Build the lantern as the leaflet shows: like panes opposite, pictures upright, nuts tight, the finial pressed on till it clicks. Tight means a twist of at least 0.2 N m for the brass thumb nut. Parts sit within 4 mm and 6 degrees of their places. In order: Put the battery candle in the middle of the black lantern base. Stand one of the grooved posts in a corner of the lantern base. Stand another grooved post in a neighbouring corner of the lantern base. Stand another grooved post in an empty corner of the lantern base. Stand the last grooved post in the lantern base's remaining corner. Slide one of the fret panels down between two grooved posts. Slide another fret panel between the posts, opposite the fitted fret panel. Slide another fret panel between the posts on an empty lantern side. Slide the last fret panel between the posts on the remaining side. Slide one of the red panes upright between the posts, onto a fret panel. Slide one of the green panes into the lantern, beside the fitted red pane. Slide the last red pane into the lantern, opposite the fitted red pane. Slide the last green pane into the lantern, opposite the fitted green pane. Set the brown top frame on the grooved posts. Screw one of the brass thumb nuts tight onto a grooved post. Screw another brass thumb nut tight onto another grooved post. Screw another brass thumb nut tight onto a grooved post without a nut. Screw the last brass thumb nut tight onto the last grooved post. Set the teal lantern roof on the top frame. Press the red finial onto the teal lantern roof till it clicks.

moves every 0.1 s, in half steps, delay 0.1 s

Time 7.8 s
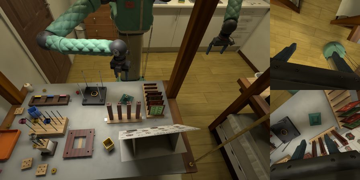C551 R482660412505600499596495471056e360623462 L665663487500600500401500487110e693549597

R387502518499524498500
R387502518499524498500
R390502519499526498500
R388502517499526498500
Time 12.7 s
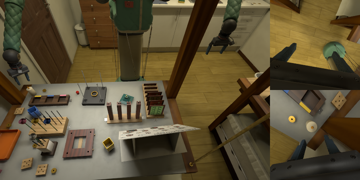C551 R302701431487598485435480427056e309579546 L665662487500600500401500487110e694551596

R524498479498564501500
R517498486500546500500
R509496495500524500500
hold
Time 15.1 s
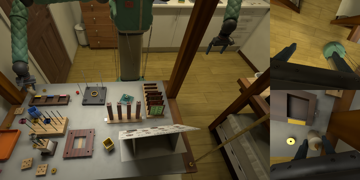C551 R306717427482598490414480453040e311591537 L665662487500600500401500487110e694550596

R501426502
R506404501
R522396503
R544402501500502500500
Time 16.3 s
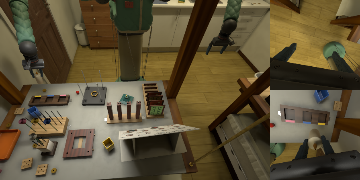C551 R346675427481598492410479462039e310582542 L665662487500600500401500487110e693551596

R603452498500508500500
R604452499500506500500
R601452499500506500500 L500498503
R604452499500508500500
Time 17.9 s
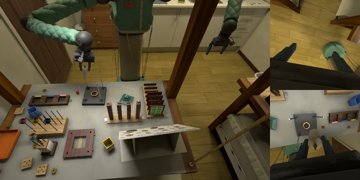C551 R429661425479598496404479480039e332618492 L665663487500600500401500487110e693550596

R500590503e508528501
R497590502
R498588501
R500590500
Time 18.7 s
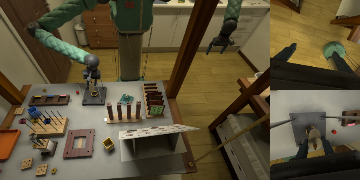C551 R430698425479598496404479480039e335630494 L665663487500600500401500487110e693550596

R497530502
hold
R498496501
hold
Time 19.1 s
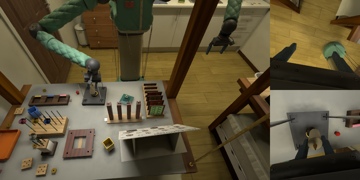C551 R430702425480598496404479480039e335631495 L665663487500600500401500487110e693550596

hold
R498498501
R496498501
R494500502
hold
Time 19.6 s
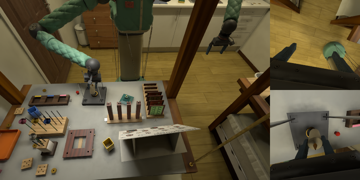C551 R429702425480598496404479480039e335631495 L665663487500600500401500487110e693550596

hold
hold
R500496500503500490500
R500494500507500479500
R498494501506500475500
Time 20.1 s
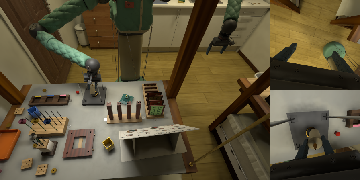C551 R430702425484599497403484480039e334630497 L665663487500600500401500487110e693550596

R498494504504500476500
R498494504503500485500
hold
R500498500
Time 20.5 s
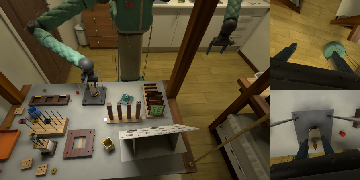C551 R430701425497600501402497480039e331628500 L665663487500600500401500487110e693550596

hold
R498500501
R497506502
R497514502
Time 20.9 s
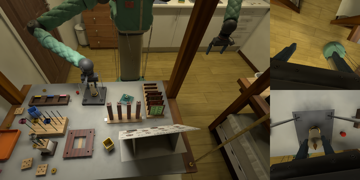C551 R430702425497600501402497480039e331629500 L665663487500600500401500487110e693550596

R498518501
R498518501
R498516501
R497512502
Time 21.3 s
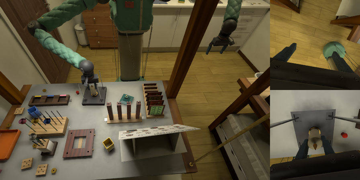C551 R430706425497600501402497480039e332630500 L665663487500600500401500487110e693550596

R497510502
R498508501
hold
hold
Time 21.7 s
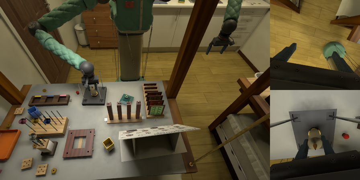C551 R430708425497600501402497480039e332631500 L665663487500600500401500487110e693550596

hold
R498506501
R498514501e505504493
hold
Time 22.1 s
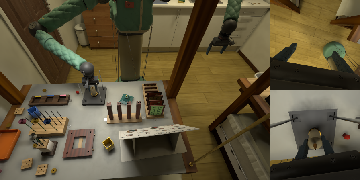C551 R430710425497600501402497480039e332631500 L665663487500600500401500487110e693550596

hold
R497500502
hold
R497500502500500500526
hold
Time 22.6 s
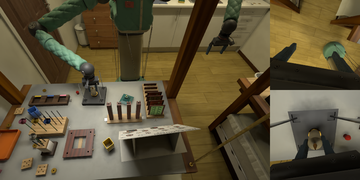C551 R430710425497600500402497480039e332631500 L665663487500600500401500487110e693550596

hold
R498498501
hold
hold
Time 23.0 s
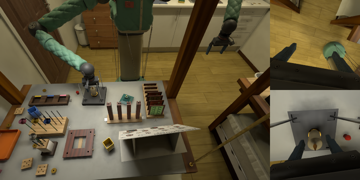C551 R430711425497600501402497480065e332631499 L665663487500600500401500487110e693550596

R498474501500500500490
R498448501
R498418501
R500398503
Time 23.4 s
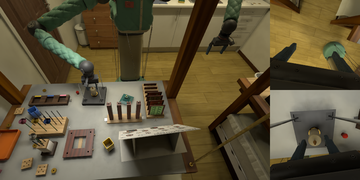C551 R430701425497600501402497480055e331628499 L665663487500600500401500487110e693550596

R497388502
R498388501
R502388499500498500500
R511396494500494500500
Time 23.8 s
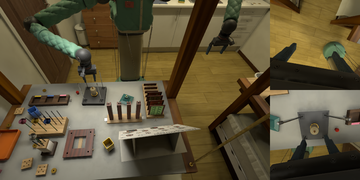C551 R430678424497600500402497479055e329621498 L665663487500600500401500487110e693550596

R539418479502480499500e529496446
R569442461502466499500e555516418
R588472450500456500500e572530404
R594488448500454500500
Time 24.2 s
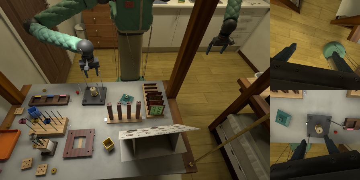C551 R443665417497600500409498459055e338622485 L665663487500600500401500487110e693550596

R596496447499454498500
R594498448499452498500
R591502451499454498500
R594504451500454497500
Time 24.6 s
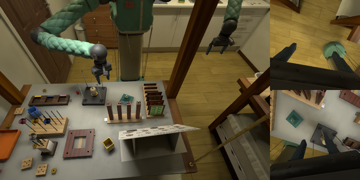C551 R463665406498600499428498430055e355627468 L665663487500600500401500487110e693550597

R595508450502452499500
R594510448500452500500
R593512447499454498500
R593510447499454498500
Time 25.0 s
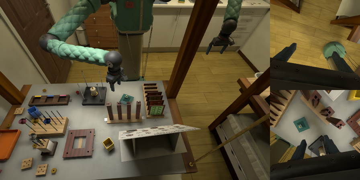C551 R484668395499600500457500410055e374630454 L665663487500600500401500487110e693550597

R591510451499454498500
R593510449499454498500
R593516449499454498500
R587518452499456498500
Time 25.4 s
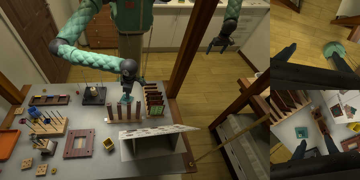C551 R505671384499600500489500401055e394629443 L665663487500600500401500487110e693549597

R564524465499466498500
R543524476499478498500
R515516490
hold
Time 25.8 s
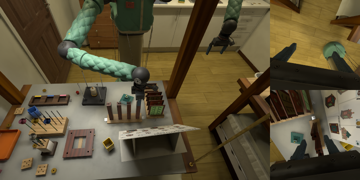C551 R515676378499600500507500400055e404629440 L665663487500600500401500487110e693549597

R497496502499500498500
hold
R498500501500500500491
R498512501
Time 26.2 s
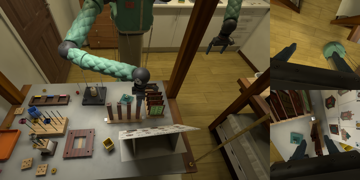C551 R515676378500600500507500400055e404629440 L665663487500600500401500487110e693549597

R497526502
R497538502
R497542502
R497540502
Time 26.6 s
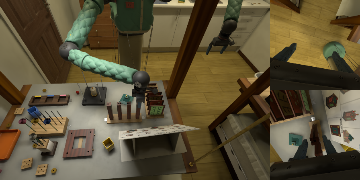C551 R515684378500600500507500400046e405633441 L665663487500600500401500487110e693549597

R497530502
R498516504
hold
hold
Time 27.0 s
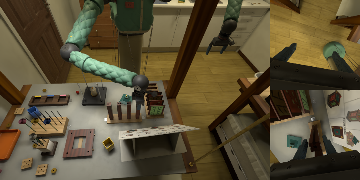C551 R515688378500600500507500400046e405634441 L665663487500600500401500487110e693549597

hold
hold
hold
R497496502
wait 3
R498496501500500500464
hold
hold
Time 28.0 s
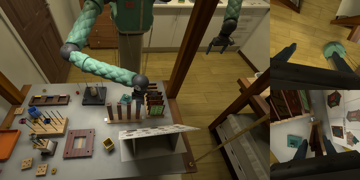C551 R515688378500600500507500400032e405634441 L665663487500600500401500487110e693549597

hold
hold
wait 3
R497476502
R497452502
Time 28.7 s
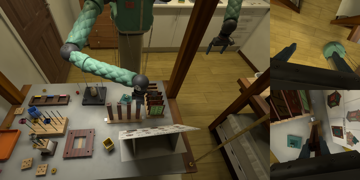C551 R515687378500600500507500400026e405634441 L665663487500600500401500487110e693549597

R497422502
R497404502
R496388501500498500500
R495382504
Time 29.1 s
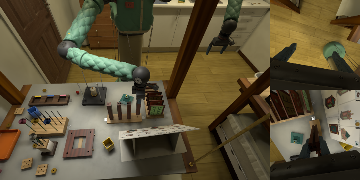C551 R515668378500600500508500400026e404625439 L665663487500600500401500487110e693549597

R494384505500496500500
R491386505500496500500e502436483
R483388508502492499500e495420484
R470390514502482499500e478406489
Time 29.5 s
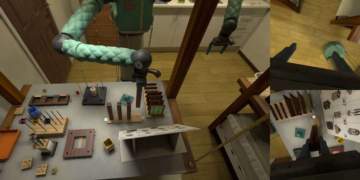C551 R513645379500600500511500401026e401612436 L665663487500600500401500487110e693549597

R443412528500466500500e454416503
R417438540500450500500e428444522
R400462548500440500500
R396478549502436499500
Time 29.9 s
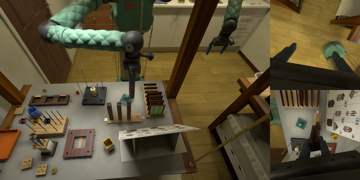C551 R498631386500600499543499410026e385598440 L665663487500600500401500487110e693549597

R395486548502436499500
R395488548501436502500
R396488549501434502500
R397486551501434502500
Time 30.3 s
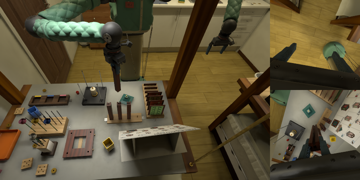C551 R477628396500600500579500439026e365597452 L665663487500600500401500487110e693549597

R395486550500434500500
R395486550500436500500
R396494549500436500500
R404504546501440502500
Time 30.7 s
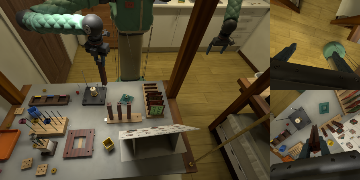C551 R455626406500600499598500482026e347595467 L665663487500600500401500487110e693549597

R431522532501458502500
R467532516500480500500
R488528507500492500500
hold
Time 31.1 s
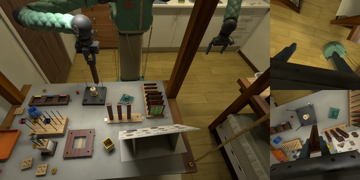C551 R446632410500600500600500502026e340597476 L665663487500600500401500487110e693550597

hold
R497496502500500500500
hold
R494498502
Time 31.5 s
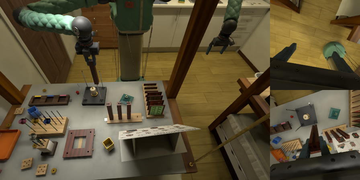C551 R446632410500600500600500503026e339597476 L665663487500600500401500487110e693550597

R496502501
hold
R498502501
R497502502
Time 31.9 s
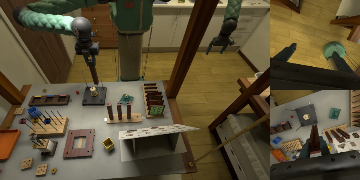C551 R445633410500600500600500502026e339597476 L665663487500600500401500487110e693550596

R497506502
R497506502
R497508502
hold
